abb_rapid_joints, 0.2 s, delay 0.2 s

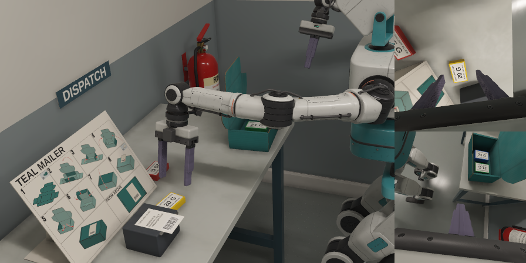R joints 129 80 -105 119 -59 85 -50, 370 -262 985, 13 43 -90, 99 0 14, 0. L joints 106 48 -109 57 -92 91 -93, 572 506 894, 3 25 -97, -98 17 1, 86. Torso joints 256. Base. Camera -100 1562 1698, 43 -78 -47, -90 -44 -9
T_ROB_R: MoveAbsJ [128.9,80.2,-104.6,119.1,-58.6,84.8,-49.7], vmax, fine, tool0;
T_ROB_R: g_MoveTo 0.0;
T_ROB_L: MoveAbsJ [106.4,48.2,-108.6,56.9,-91.9,90.7,-93.3], vmax, fine, tool0;
T_ROB_L: g_MoveTo 85.8;
Set_torso [255.9];
Set_base [0.0,0.0,0.0];

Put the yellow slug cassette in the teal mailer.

T_ROB_R: MoveAbsJ [128.8,80.2,-104.6,119.0,-58.5,84.8,-49.8], vmax, fine, tool0;
T_ROB_L: MoveAbsJ [105.2,46.4,-108.6,52.7,-92.3,89.4,-93.7], vmax, fine, tool0;
Set_base [0.0,-0.1,0.0];
